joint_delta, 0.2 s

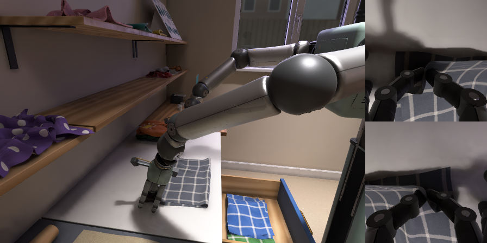R joints 87 22 -122 73 -25 3 -119, 685 -54 816, 34 41 -85, 1 -90 -43, 0, tips 0 -7 145, 23 78 145, 0 4 148, -23 78 145. L joints 83 41 -114 76 -30 7 -136, 679 221 813, 35 -37 -86, 2 -91 41, 0, tips 0 8 144, 23 -77 145, 0 -6 148, -23 -79 144. Torso joints 745. Base. Camera 467 831 1268, 17 -93 -32, -98 -19 2

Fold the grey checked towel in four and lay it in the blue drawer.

R472461495393501600476500t500528482i500500500m500458466r500500500 L476451493392498601476500t500469479i500500500m500547459r500502501 T498 B500500500
